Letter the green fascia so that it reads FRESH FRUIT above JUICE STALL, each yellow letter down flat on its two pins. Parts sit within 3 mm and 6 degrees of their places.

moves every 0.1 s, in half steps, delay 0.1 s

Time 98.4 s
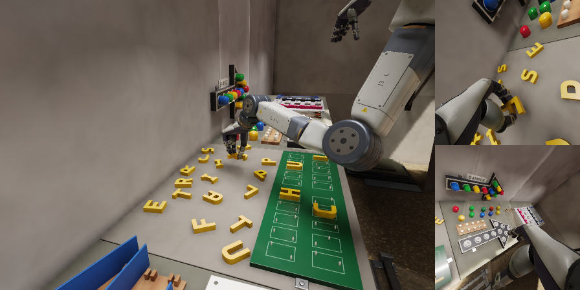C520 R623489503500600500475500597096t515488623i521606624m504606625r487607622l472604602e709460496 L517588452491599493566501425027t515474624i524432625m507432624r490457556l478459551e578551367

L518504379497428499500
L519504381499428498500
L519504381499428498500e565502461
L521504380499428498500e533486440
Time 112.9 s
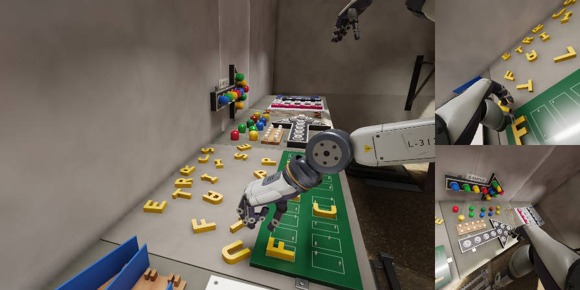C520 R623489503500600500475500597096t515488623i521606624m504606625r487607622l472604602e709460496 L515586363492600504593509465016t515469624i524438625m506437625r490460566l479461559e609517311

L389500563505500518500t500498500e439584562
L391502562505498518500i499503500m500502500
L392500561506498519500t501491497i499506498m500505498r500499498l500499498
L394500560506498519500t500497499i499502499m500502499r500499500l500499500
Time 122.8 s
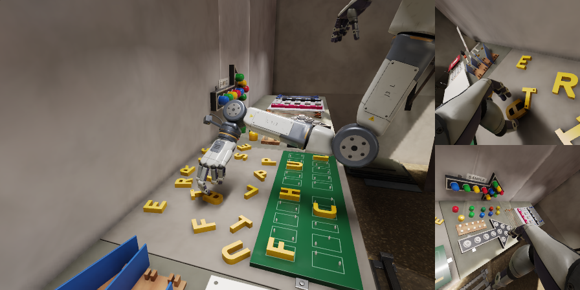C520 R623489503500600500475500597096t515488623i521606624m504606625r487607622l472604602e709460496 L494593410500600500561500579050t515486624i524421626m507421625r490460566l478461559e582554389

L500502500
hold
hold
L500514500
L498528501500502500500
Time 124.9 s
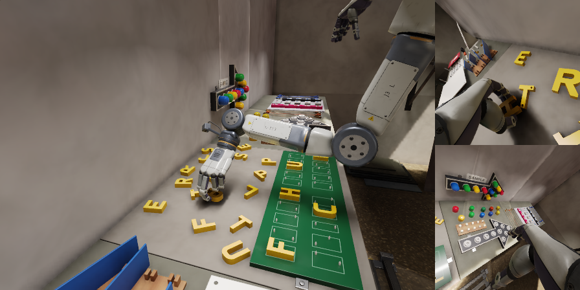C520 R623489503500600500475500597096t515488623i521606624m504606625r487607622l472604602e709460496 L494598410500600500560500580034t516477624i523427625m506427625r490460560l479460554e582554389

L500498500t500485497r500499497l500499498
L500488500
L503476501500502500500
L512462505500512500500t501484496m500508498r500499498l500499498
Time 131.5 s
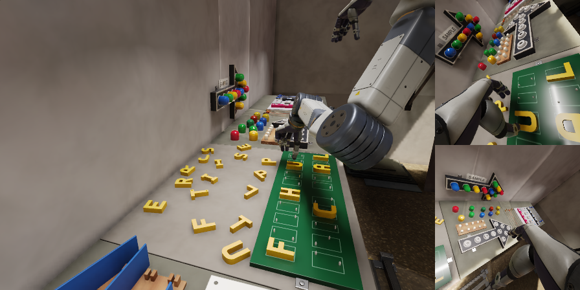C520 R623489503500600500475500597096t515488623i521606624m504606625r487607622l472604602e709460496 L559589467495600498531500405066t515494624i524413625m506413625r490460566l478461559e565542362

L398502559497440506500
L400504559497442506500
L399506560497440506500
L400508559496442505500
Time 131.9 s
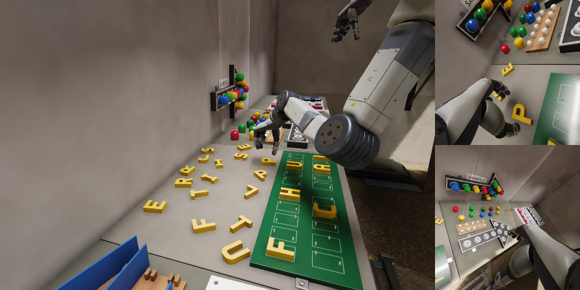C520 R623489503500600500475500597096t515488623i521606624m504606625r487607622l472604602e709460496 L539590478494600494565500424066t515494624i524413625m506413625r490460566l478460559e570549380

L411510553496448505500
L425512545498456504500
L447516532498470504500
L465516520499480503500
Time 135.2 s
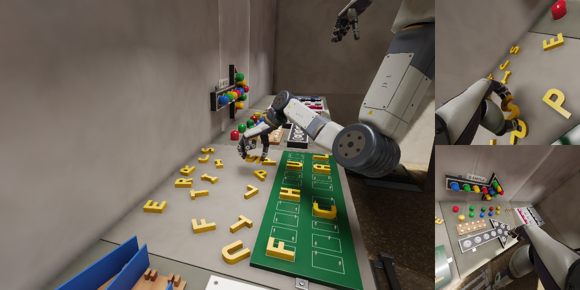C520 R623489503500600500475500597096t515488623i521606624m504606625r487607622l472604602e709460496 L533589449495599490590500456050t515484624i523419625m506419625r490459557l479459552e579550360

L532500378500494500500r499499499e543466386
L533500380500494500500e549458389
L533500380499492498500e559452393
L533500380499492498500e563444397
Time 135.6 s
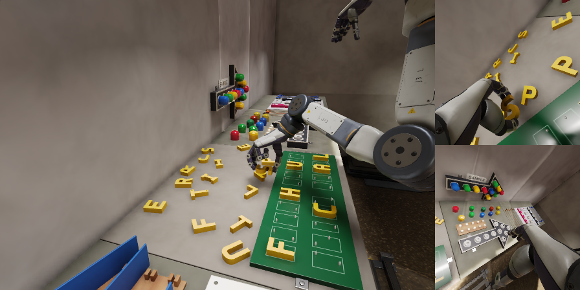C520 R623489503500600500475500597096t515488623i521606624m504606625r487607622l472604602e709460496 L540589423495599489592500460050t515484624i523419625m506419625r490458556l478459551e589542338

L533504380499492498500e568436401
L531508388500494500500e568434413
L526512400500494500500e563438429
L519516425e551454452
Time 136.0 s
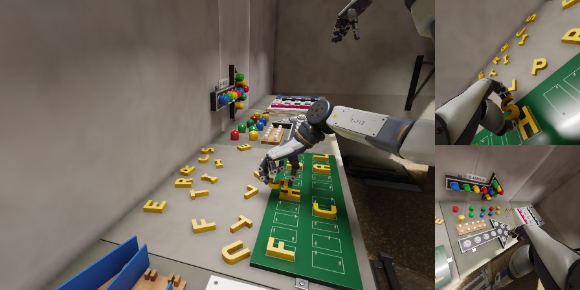C520 R623489503500600500475500597096t515488623i521606624m504606625r487607622l472604602e709460496 L545590403496599489593500464050t515484624i523419625m506419625r490458556l478459551e601530321

L512520452e533472474
L507518475498498501500e519488489
L501512490e508498498
hold
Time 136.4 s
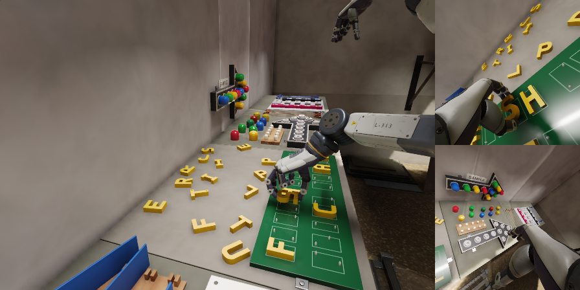C520 R623489503500600500475500597096t515488623i521606624m504606625r487607622l472604602e709460496 L547593394496599489594500466050t515484624i523419625m506419625r490458556l478459551e606526317

hold
hold
L503506501500502500500
L505512501
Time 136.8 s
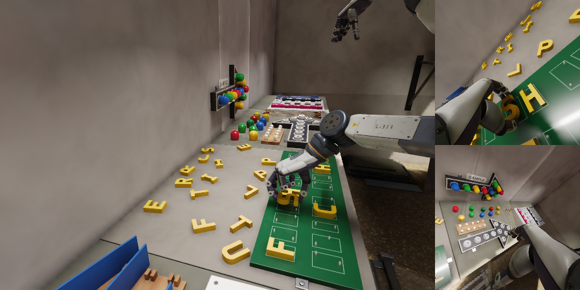C520 R623489503500600500475500597096t515488623i521606624m504606625r487607622l472604602e709460496 L547593394496599489594500466050t515484624i523419625m506419625r490458556l478459551e606526317

L504516500
L503512501
L502510499
L500510500
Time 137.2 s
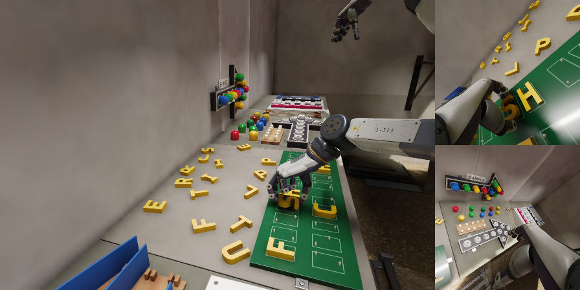C520 R623489503500600500475500597096t515488623i521606624m504606625r487607622l472604602e709460496 L548596394496599489594500465050t515484624i523419625m506419625r490458556l478459551e607527318

L500512500
L500512500
L500514500
L500516500
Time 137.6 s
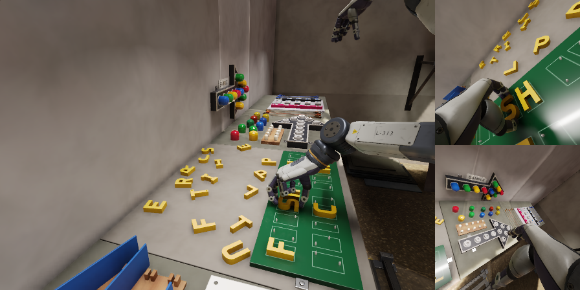C520 R623489503500600500475500597096t515488623i521606624m504606625r487607622l472604602e709460496 L547598394495599489594500465050t515485624i523420625m506420625r490458556l478459551e607528318

hold
hold
hold
hold
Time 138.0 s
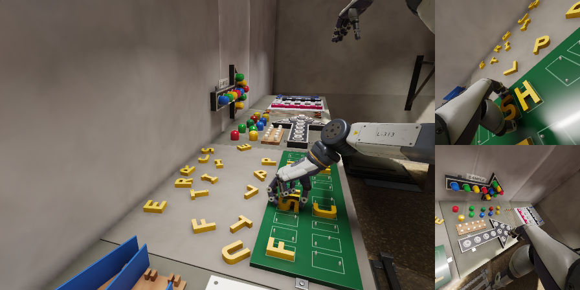C520 R623489503500600500475500597096t515488623i521606624m504606625r487607622l472604602e709460496 L547598394495599489594501465050t514485624i523420625m506420625r490458556l478459551e608528318

hold
L502508499t501491499i500504500m500504499
L499506498t500501500i500501500m500501500
L500504500t500502500i500498500m500498500
Lt500504500i500496500m500496500
L502502499t500504500i500495500m500495500
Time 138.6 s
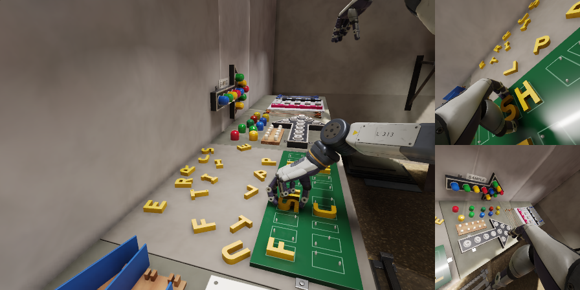C520 R623489503500600500475500597096t515488623i521606624m504606625r487607622l472604602e709460496 L548598395495599489594501465054t514487624i523419625m506417625r490458556l478459551e608528318

L501498497i500495500m500497500
L499490498i500496500m500499500
L497478502t500504500i500496500m500498500r500501502l500501501
L485462511502502499500i500498500r500501504l500501503
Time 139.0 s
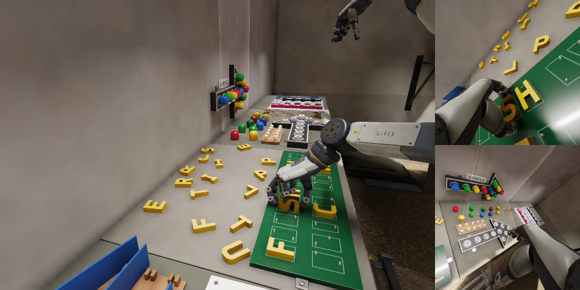C520 R623489503500600500475500597096t515488623i521606624m504606625r487607622l472604602e709460496 L548597394496599489594500465061t514491624i523414625m506415625r490458556l478459551e607527318

L472454523502504499500t501503500i501499500r500501507l500501503e450490497
L444460543503508498500r500501506l501501506
L420476562503512498500
L404492573505514497500r500501503l500500503
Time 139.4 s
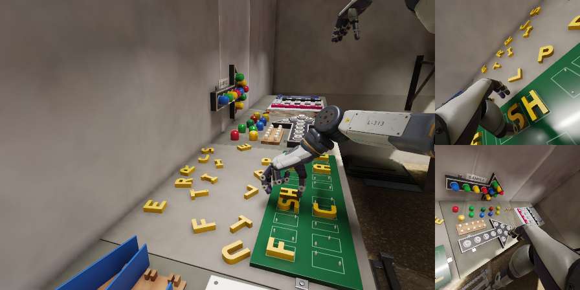C520 R623489502500600500475500597096t515488623i521606624m504606625r487607622l472604602e709460496 L539589401496600491592500461066t515494624i524412625m506413625r490460563l479461557e594527320

L401498577505514497500r500500502l500500502
L403502576506512499500r500500502
L405500575506512499500e402504558
L404502573506512499500l500500501
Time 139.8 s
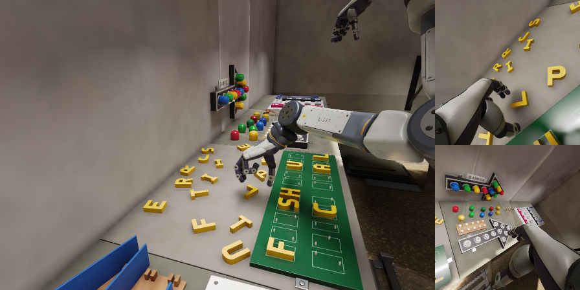C520 R623489503500600500475500597096t515488623i521606624m504606625r487607622l472604602e709460496 L522589415497600494589500454066t515494624i524412625m506413625r490460565l478461559e575530331

L404502573505514497500
L404506573505514497500
L405506575505514497500
L416510566506512499500
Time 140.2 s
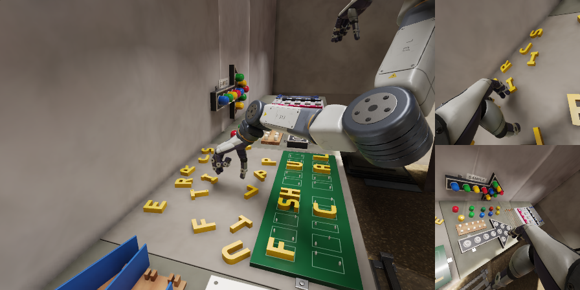C520 R623489503500600500475500597096t515488623i521606624m504606625r487607622l472604602e709460496 L504590429499600497584499446066t515494624i524412625m506413625r490460566l478461559e559529344

L430512554504510500500
L452516537
L470516524502504499500
L488512511
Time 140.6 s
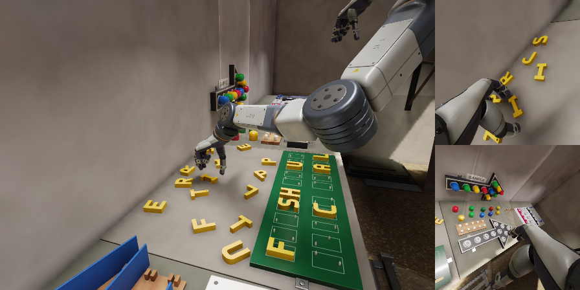C520 R623489503500600500475500597096t515488623i521606624m504606625r487607622l472604602e709460496 L492592439500600499581500442066t515494624i524412625m506413625r490460566l478461559e551528355

L495506503
hold
hold
hold
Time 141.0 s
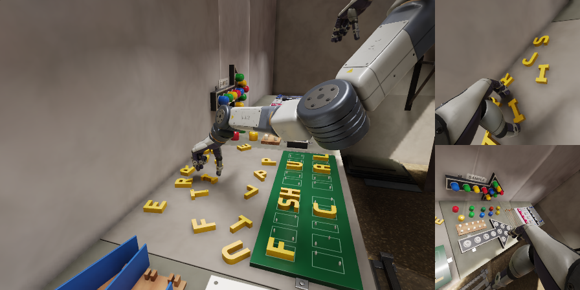C520 R623489503500600500475500597096t515488623i521606624m504606625r487607622l472604602e709460496 L491594440501600500581500441066t515494624i524412625m506413625r490460566l478461559e551528355

L502514499
L502528499501498502500
L502536499
L501530502t500493500i500507500m500506500
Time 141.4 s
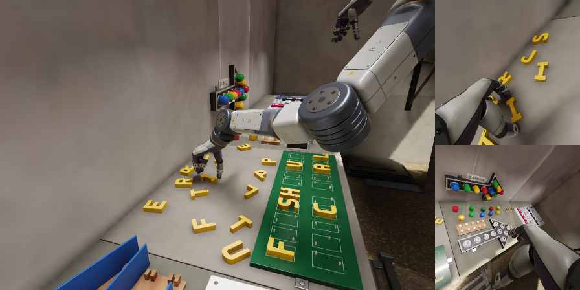C520 R623489503500600500475500597096t515488623i521606624m504606625r487607622l472604602e709460496 L491598440500600501581500442066t515494624i524412625m506413625r490460566l478461559e553530356

L500522500t500487500i500513500m500512500
L500514500t500498500i500504500m500505500
Lt500494500i500502500m500502500r500500499l501500499
Lt501488499i499503500m500502499r500500497l501500498
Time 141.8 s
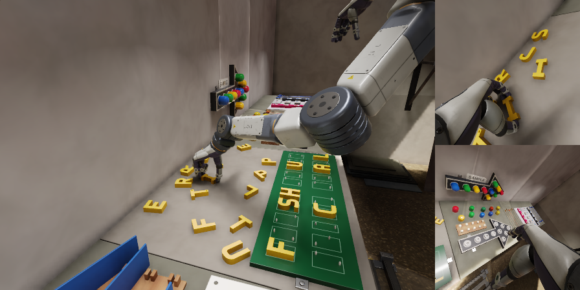C520 R623489503500600500475500597096t515488623i521606624m504606625r487607622l472604602e709460496 L491601440500600500581501442053t515487624i524419625m506419625r490460565l479461559e553531357

L500502500t501481498i499508500m500506499l501500497
Lt501484498m500507499r500500497
Lt501483498i499510499m500509499r500500497l501500498
L500496500i499510499r500500497l500500498
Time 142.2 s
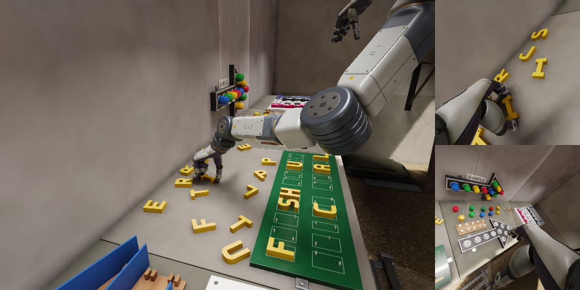C520 R623489503500600500475500597096t515488623i521606624m504606625r487607622l472604602e709460496 L491601440500600501581501442050t515485624i524420626m506420625r490460562l479460556e554531357

L500486500r500500497l500500498
L504470502r500500497l500500498
L513452506
L537446513500498500500t501482497r500499498l500499498
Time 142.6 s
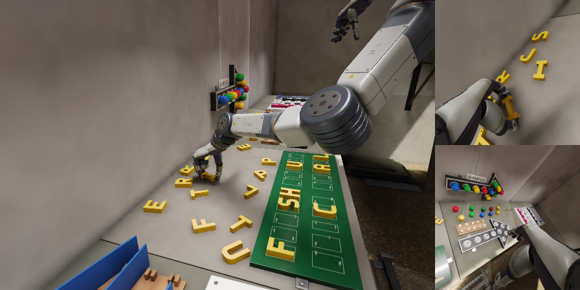C520 R623489503500600500475500597096t515488623i521606624m504606625r487607622l472604602e709460496 L492594441500600501581501442050t515485624i523420626m506420625r490460559l479460554e553530356

L569454525500494500500e515508487
L595472533500490500500e529526495
L605486539500490500500r500499499l500499498
L609496541501490497500
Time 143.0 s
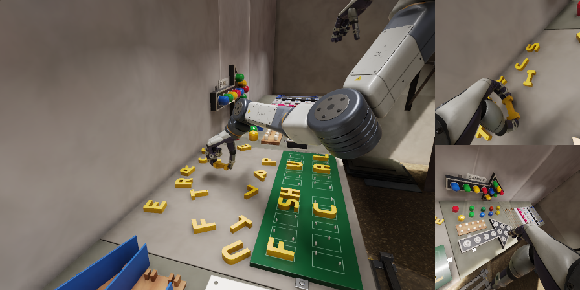C520 R623489503500600500475500597096t515488623i521606624m504606625r487607622l472604602e709460496 L510589446499600501584501446050t515485624i523420626m506420625r490459557l478459552e558534354

L611500540501490497500
L611500540501490497500r500499499
L610500539500490500500
L608500540500490500500e548542532
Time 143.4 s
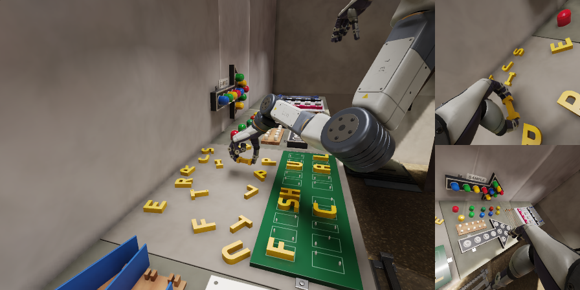C520 R623489503500600500475500597096t515488623i521606624m504606625r487607622l472604602e709460496 L528589453500600501588500452050t515485624i523420626m506420625r490458556l478459551e567543358

L608500540500490500500r499499499e549540537
L608500540501490497500e551538540
L610502539501490497500e557538543
L608502540500490500500e559536547
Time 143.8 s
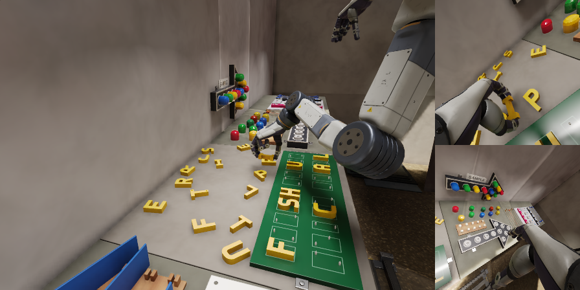C520 R623489503500600500475500597096t515488623i521606624m504606625r487607622l472604602e709460496 L549589460501600502591500458050t515485624i523420626m506420625r490457556l478459551e577550366

L608504540500490500500e562532548
L600508535500490500500e560528544
L589512530501492497500
L567518524501494497500
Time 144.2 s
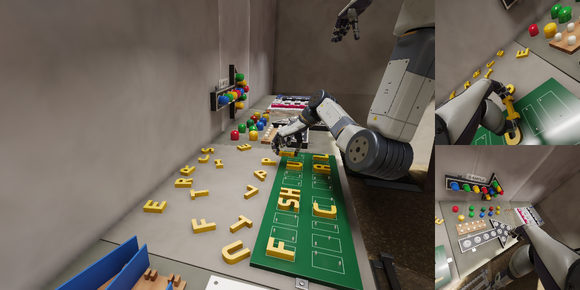C520 R623489503500600500475500597096t515488623i521606624m504606625r487607622l472604602e709460496 L569590467500600502593500464050t515485624i523420626m506420625r490457556l478459551e589556374

L544520516
L523518508500498500500
hold
hold
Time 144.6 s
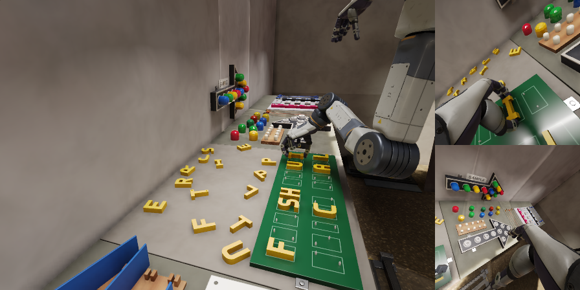C520 R623489503500600500475500597096t515488623i521606624m504606625r487607622l472604602e709460496 L575593469501600502594500466050t515485624i523420626m506420625r490457556l478459551e593557376

hold
L498506501
L497512502498498501500
L498514501
L498512501
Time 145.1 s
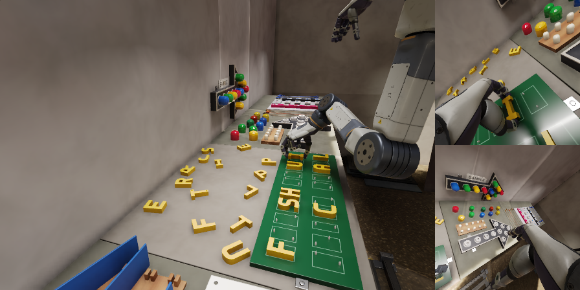C520 R623489503500600500475500597096t515488623i521606624m504606625r487607622l472604602e709460496 L574595469501600502594500466050t515485624i523420626m506420625r490457556l478459551e594557377

L500510500
L500510500
L500510500
L499514498
